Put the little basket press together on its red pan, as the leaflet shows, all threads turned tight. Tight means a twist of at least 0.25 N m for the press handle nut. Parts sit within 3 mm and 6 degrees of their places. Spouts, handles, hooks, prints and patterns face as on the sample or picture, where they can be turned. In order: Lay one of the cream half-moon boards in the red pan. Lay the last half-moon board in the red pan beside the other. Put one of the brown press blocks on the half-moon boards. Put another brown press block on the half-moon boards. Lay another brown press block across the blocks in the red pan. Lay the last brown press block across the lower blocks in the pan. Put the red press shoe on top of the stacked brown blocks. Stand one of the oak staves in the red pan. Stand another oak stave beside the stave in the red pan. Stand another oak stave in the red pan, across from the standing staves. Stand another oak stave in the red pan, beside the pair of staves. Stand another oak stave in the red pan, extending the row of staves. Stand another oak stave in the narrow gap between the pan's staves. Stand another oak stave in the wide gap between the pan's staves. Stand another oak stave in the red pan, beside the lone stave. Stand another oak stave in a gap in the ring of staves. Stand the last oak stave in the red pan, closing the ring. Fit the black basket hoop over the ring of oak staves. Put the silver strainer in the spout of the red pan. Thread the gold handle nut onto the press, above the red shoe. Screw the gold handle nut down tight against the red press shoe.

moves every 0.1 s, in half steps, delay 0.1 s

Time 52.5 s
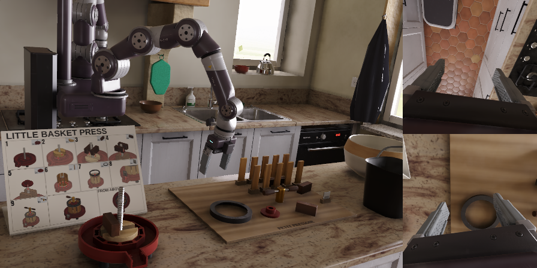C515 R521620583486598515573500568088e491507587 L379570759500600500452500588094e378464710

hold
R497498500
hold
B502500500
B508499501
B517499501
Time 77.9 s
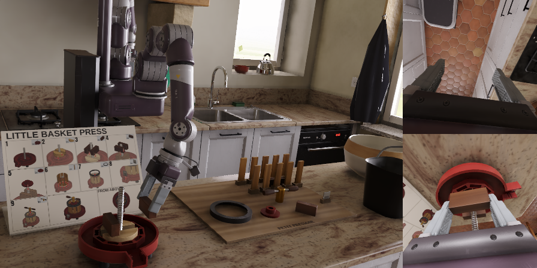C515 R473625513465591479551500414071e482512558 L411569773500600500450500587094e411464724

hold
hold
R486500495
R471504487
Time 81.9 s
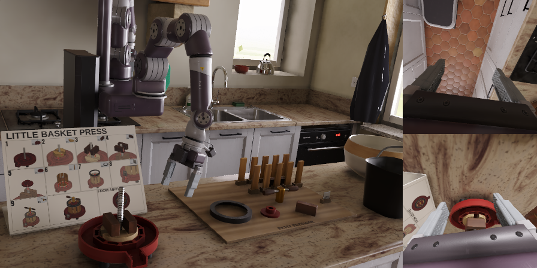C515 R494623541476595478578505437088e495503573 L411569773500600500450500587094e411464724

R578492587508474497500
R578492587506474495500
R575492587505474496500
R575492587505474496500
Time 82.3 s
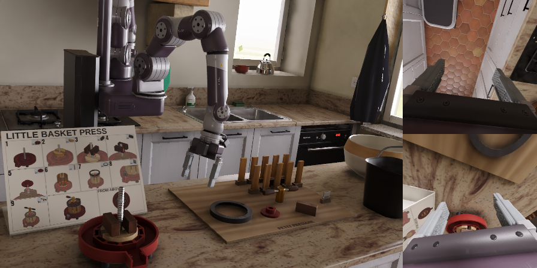C515 R510621559482596478588506453088e505499585 L411569773500600500450500587094e411464724

R576492588505474496500
R578492587505472496500
R576492585505472496500
R576492585505474496500
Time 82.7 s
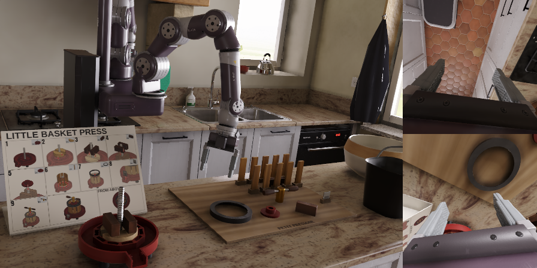C515 R526620577488597477595505470088e514497599 L411570773500600500450500587094e411464724

R576492585503474498500
R578492587503474498500
R578492587503474498500
R576492585502474496500
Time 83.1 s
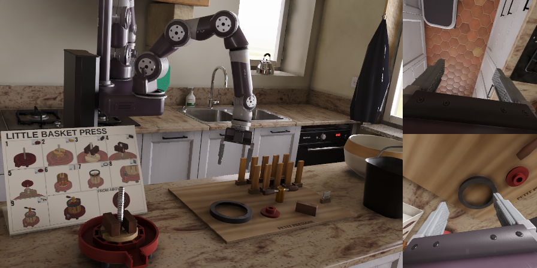C515 R542618595493597477599504489088e520497613 L411570773500600500450500587094e411464724

R576492585502472496500
R576492585502472496500
R578490587502474496500
R578490587500474497500
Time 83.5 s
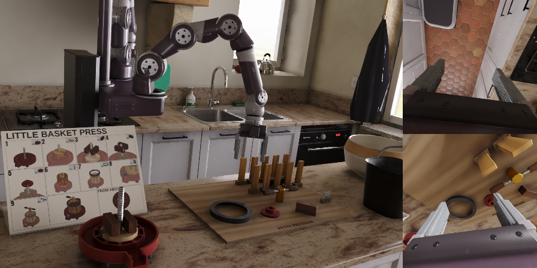C515 R558616612499597477600503508088e524499626 L411570774500600500450500587094e411464724

R578492584500472497500
R576494585500472497500
R576498585500474497500
R575514584499474496500
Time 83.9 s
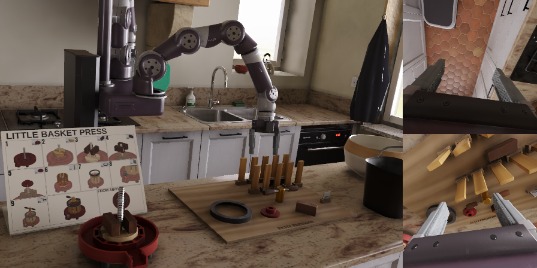C515 R574615630505597477596502526088e527505637 L411570774500600500450500587094e411464724

R569536576499476496500
R554564557500482497500
R534584537500488497500
R518580514
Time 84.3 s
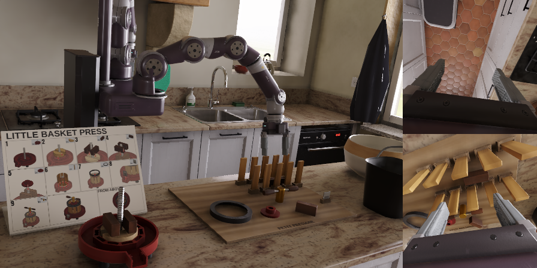C515 R587622645509597477591501541088e532520645 L411570774500600500450500587094e411464724

R507558500500496497500
R501528494
R498510497
R499500498
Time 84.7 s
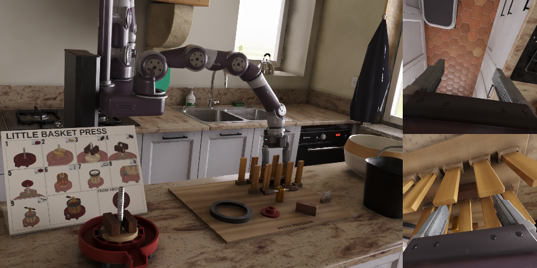C515 R590634647511597477590501544088e534532647 L411570774500600500450500587094e410464723

hold
R502500499
R504514495
R506532491500502500500
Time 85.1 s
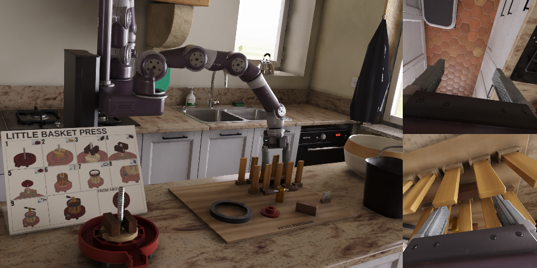C515 R590635647511597477590500544088e534532647 L411570774500600500450500587094e411464724

R506542488
R506544488
R505538489
R504526492
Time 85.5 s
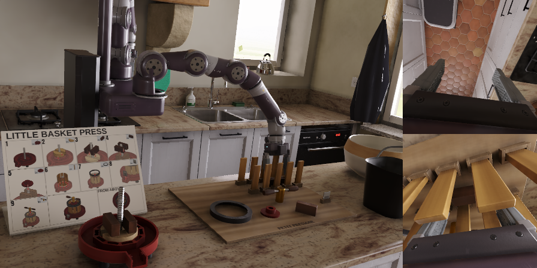C515 R592643645510597477590501543088e535541645 L411570774500600500450500587094e410464724

R502512496
hold
hold
hold
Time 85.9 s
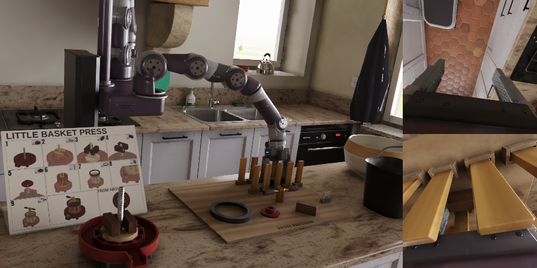C515 R592646644511597477590500543088e535546645 L411570774500600500450500587094e410464724

hold
R499498498499500498460
R499498498499500498460
R497498500500500500460
R497498500500500500490
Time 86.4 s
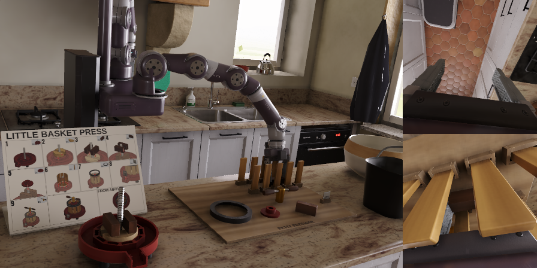C515 R592647644511596476590500543071e535546645 L411570774500600500450500587094e411464724

R497484500500500500490
R494462499500500500490
R482438498
R456418494
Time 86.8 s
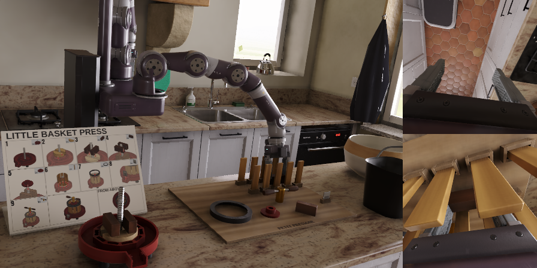C515 R592642644512596476590500543071e535542645 L411570774500600500450500587094e410464724

R438406486
R430404474501500502500e476370488 Le500502500
R430412457
R433420442501500504500
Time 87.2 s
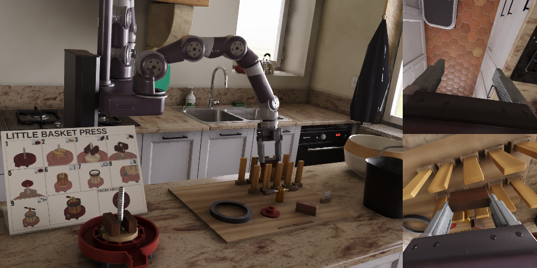C515 R580624641512597477590499544071e531517644 L411570774500600500450500587094e411465723

R439432426502500506500
R445442414504498505500
R450454403504498505500
R448464397
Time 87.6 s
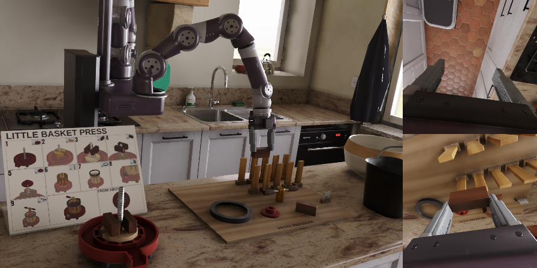C515 R569610626511597480589500545071e524498635 L411570774500600500450500587094e411465723

R447474395501498504500
R445480397
R442484396502498503500
R438486397501496502500
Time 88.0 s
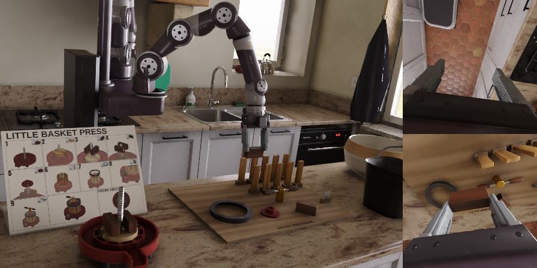C515 R558606604509598481589501546071e518490621 L411570774500600500450500587094e411465724

R436490398
R434494402498496501500
R433496403500496503500
R433500403500496503500
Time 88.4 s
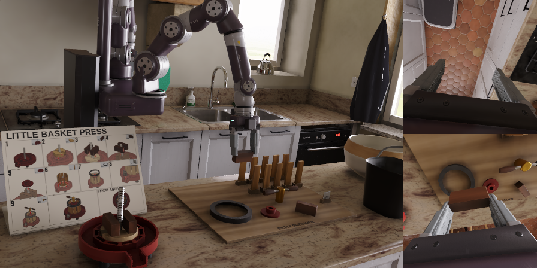C515 R545604584509598482587501549071e511486607 L411569773500600500450500587094e411465724

R431500402498496501500
R431502402498494501500
R430502403498494501500
R430502403497496500500
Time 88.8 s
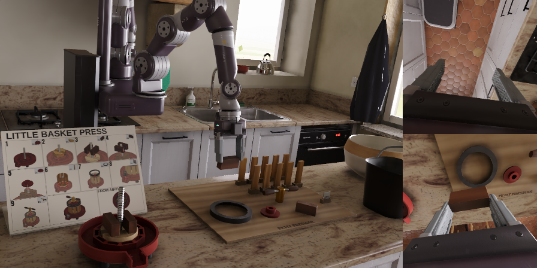C515 R532605564509598483585501553071e504485593 L411569773500600500450500587094e411465724

R430502403497496500500
R431502404498494501500
R431502404498494501500
R428502404497494500500
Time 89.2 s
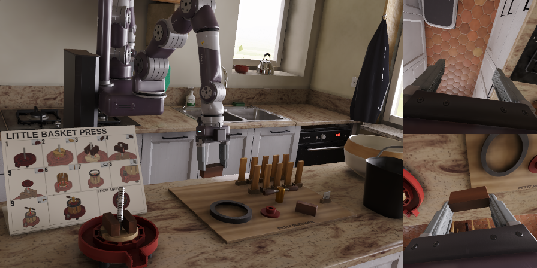C515 R517606545510598483583501556071e495486580 L411569773500600500450500587094e411465724

R427504402497494500500
R425506403496492501500
R425508406496492501500
R423508410496494501500
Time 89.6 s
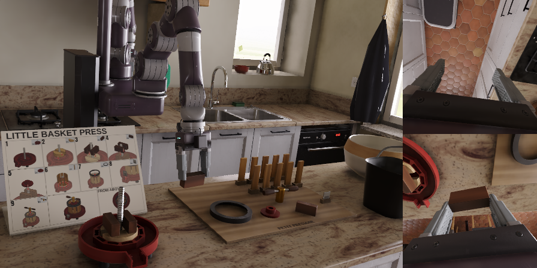C515 R503607525512598482580502560071e484489568 L411569773500600500450500587094e411465724

R420510412497496500500
R418514416496498498500
R413516424496502498500
R408520433496506498500
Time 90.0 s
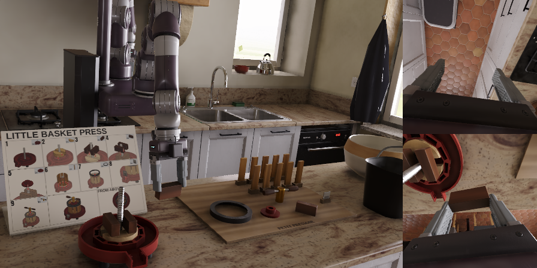C515 R486610507513597481578502562071e472496560 L411569773500600500450500587094e411465724

R401524445496512498500
R398530460498516497500
R411532476499516496500
R443534489499512498500
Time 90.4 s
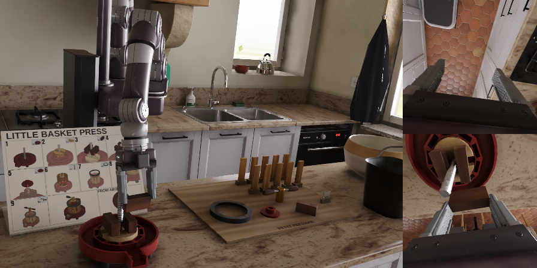C515 R466615497514597479583500555071e460504553 L411569773500600500450500587094e411465723

R472528498500508500500
hold
R500502503
hold
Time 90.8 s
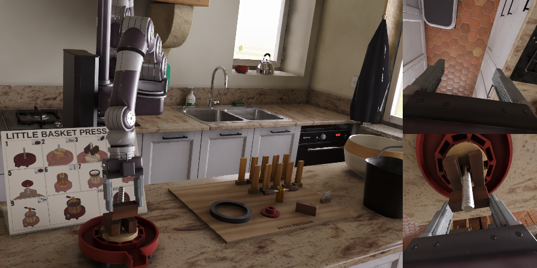C515 R461620496514597478586500551071e455509551 L411569773500600500450500587094e411465724

hold
R499502506
R499506508498500501500
R498510511
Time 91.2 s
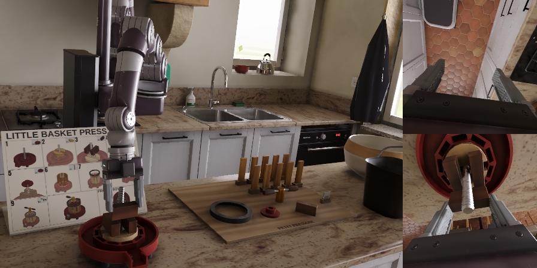C515 R460621496513597478586500551071e454510551 L410569773500600500450500587094e411465723

R499510508498502501500
R501512504
R502512503
hold
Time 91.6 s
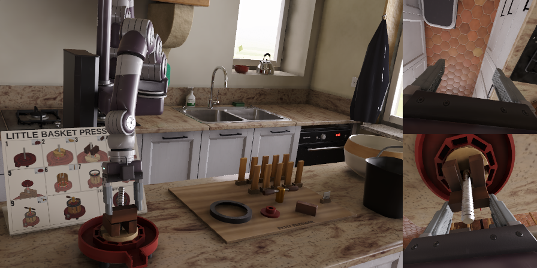C515 R460624497513597477586501551071e454511551 L411569773500600500450500587094e411465723

hold
hold
R501502504500500500510
R501502504500500500508
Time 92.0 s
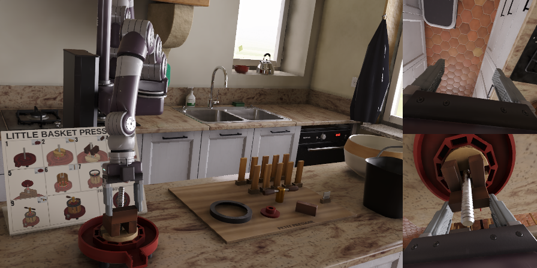C515 R460624497513596477586501551071e454512550 L410569773500600500450500587094e411465723

hold
hold
R501492502
R497476507
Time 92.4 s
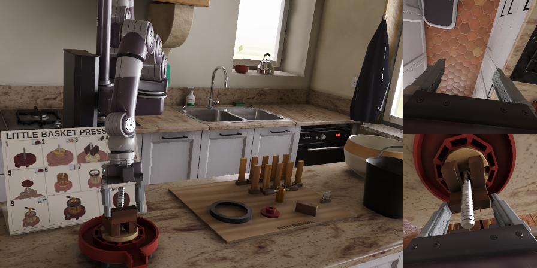C515 R460625497513597477586500551079e454512550 L411569773500600500450500587094e411465723

R497456512
R497430520
R502412526500498500500
R522408538500496500500
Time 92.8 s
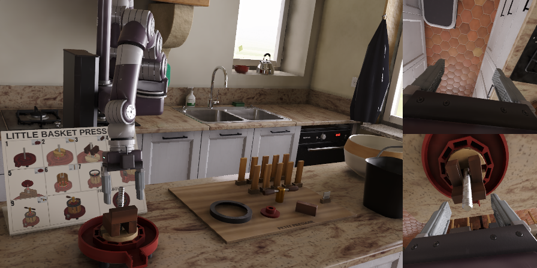C515 R459614499513596477586501551079e454505553 L411569773500600500450500587094e411465723

R548418549501492502460
R577446558501490502460
R595474560503488500470
R605500560503488500500
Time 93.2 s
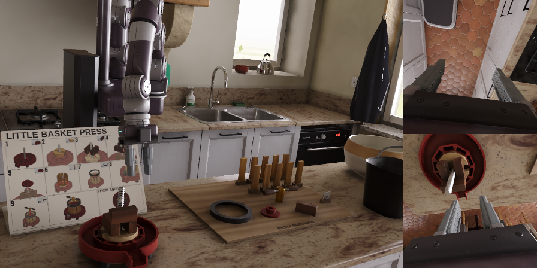C515 R470600509513596477583502555039e459490563 L410569773500600500450500587094e411465723

R607512559503486500500
R607518559503486500500
R605518560503488500500
R602520562503488500500
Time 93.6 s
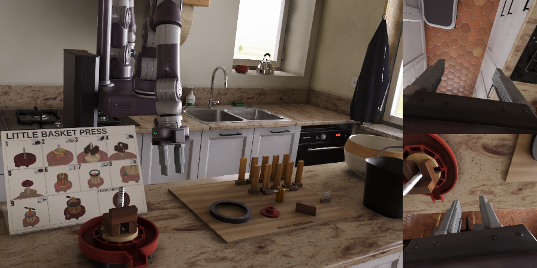C515 R492603521514597480578502563037e472487567 L411569773500600500450500587094e411465723

R601522565501486502500
R603522564500486500500
R601524565502488499500
R601524565503488500500
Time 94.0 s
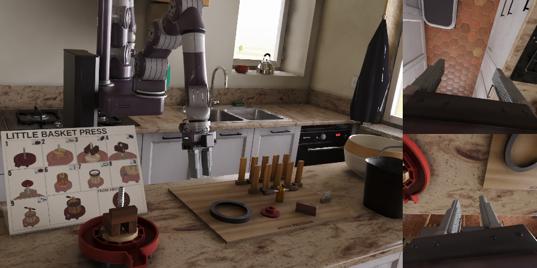C515 R512608533515597482572502569037e486489571 L411569773500600500450500587094e411465723

R600524563503488500500
R601524565502488499500
R601524565502488499500
R601524568500488500500
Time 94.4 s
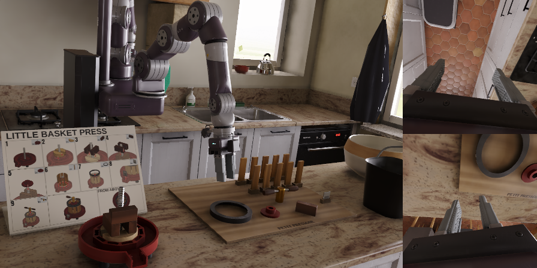C515 R532614546516598484566501575037e501493576 L411569773500600500450500587094e411465723

R601526568500488500500
R599526569502488499500
R598526567502488499500
R598526567500488497500
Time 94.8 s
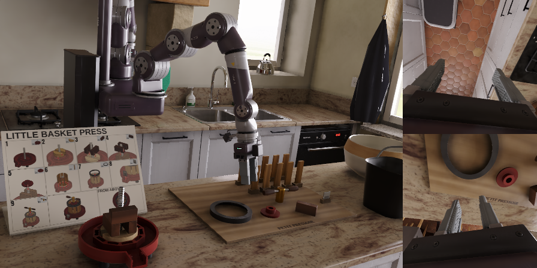C515 R553619560516598486560501580037e514500585 L411569773500600500450500587094e411465723

R597528566500488497500
R597528566502486499500
R597528566502486499500
R597528566502488499500
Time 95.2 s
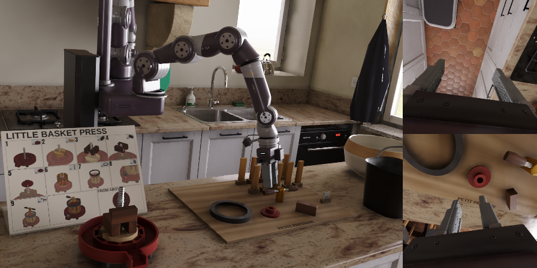C515 R573625573517598488552501585037e525510595 L411569773500600500450500587094e411465723

R600528566500488497500
R597528566500488497500
R590528561500488497500
R566530544502492499500
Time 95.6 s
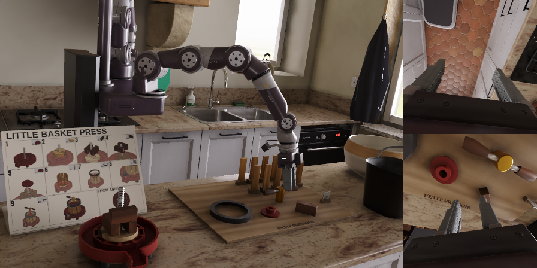C515 R593631586518598490545501589037e533524604 L411569773500600500450500587094e411465723

R540530525
R517518510500498497500
R504506502
hold
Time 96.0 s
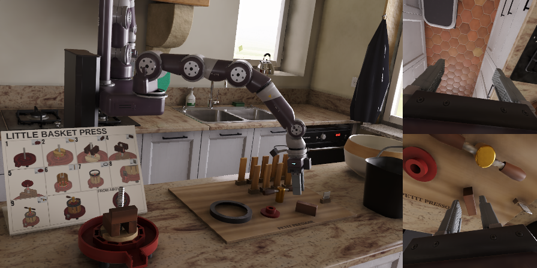C515 R601636591519598491542501591037e536537608 L411569773500600500450500587094e411465723

hold
hold
hold
hold
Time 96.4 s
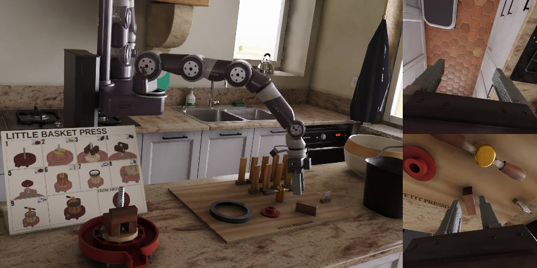C515 R601636591519598491542500591037e536537608 L411569773500600500450500587094e411465723

R496498498
hold
hold
hold
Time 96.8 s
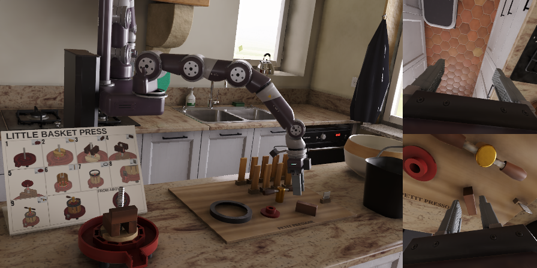C515 R601636591519598491542500591037e536537608 L411569773500600500450500587094e411465723

R502514496
R506532491
R506544491501500502500
R510542493
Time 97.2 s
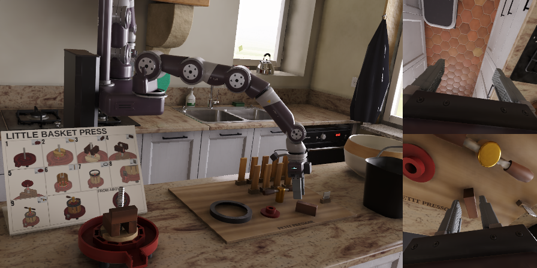C515 R602641589519598491542500591037e536542608 L411570774500600500450500587094e411465723

R506536495
R503526498
hold
hold
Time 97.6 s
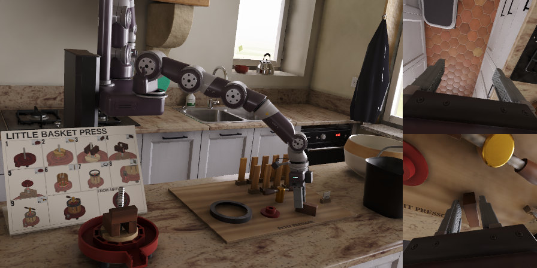C515 R603648589518598491542500591037e534556607 L411569773500600500450500587094e411465723

hold
R498498501
hold
R497498500500500500463
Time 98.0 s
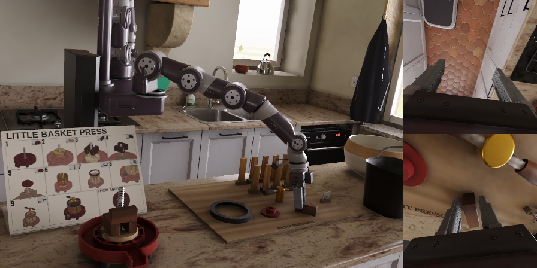C515 R603648589518598491542500591037e534557608 L411569773500600500450500587094e411465723

hold
hold
hold
R496486498
R492468496502502499500
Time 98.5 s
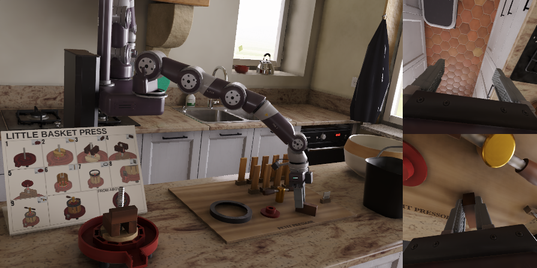C515 R603648589518598491542500591023e534557607 L411569773500600500450500587094e411465723

R473454487502510499500
R440456472504524502500
R415462460505534504500
R407464456506538505500
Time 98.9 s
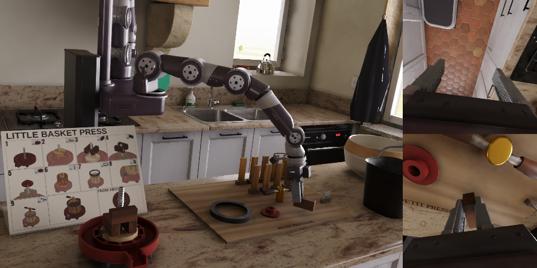C515 R598641586518598491549499587023e535541605 L411570773500600500450500587094e411465723

R406466455506538505500
R407466453505538504500
R407468453504538505500
R408466455504538505500
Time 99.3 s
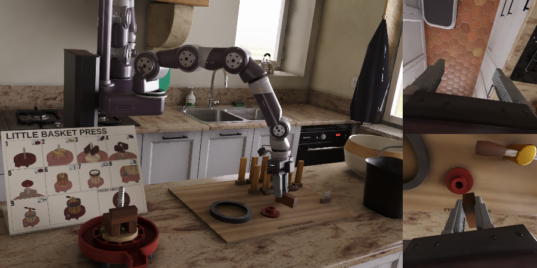C515 R580634576514599491571496571023e531523597 L411569773500600500450500587094e411465723

R408468455504538505500
R410466454504538505500
R410468454504538505500
R410466454502538506500
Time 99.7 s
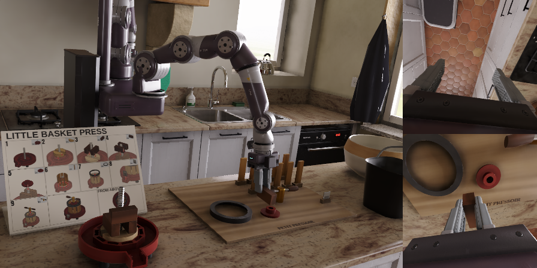C515 R561628567509599491587496550023e523512590 L411569773500600500450500587094e411465723

R408468455501538504500
R409468452501540504500
R410468454501540504500
R412468453501538504500
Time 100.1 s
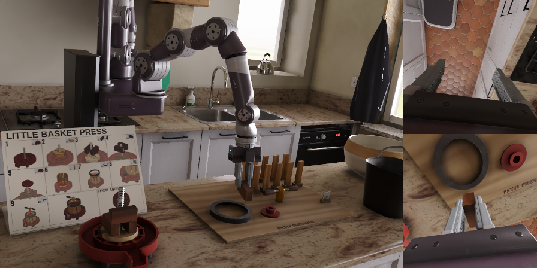C515 R543621557505599490597498524023e514503583 L411569773500600500450500587094e411465723

R412466453501538504500
R410468454499538506500
R410466454498538504500
R410466454498540504500
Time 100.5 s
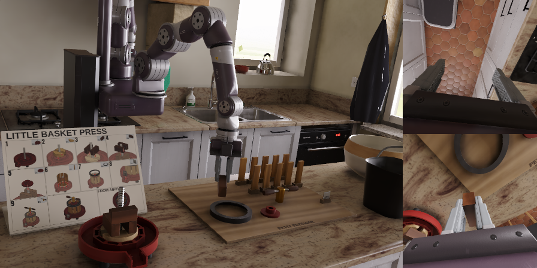C515 R525615548500600491600500497023e503496577 L411569773500600500450500587094e411465723

R412466453498540504500
R410468454498538504500
R410468454496538505500
R412468453496538505500
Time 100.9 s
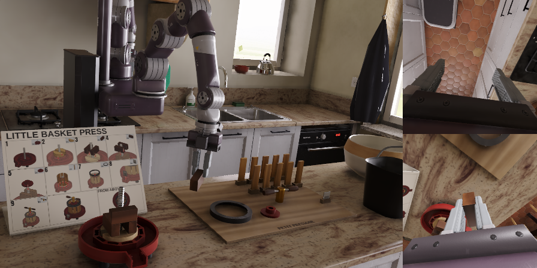C515 R507608538496599490595501470023e491490573 L411569773500600500450500587094e411465723

R412468453496538505500
R412466453495538504500
R409466452495540504500
R410468451494538505500
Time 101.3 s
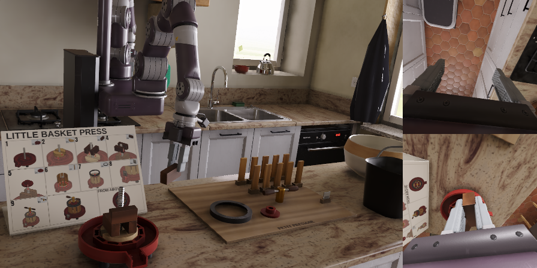C515 R488602529491599490584502446023e479487571 L411569773500600500450500587094e411465723

R412474453494538505500
R412484453494538505500
R417510456494536505500
R425546461494532505500
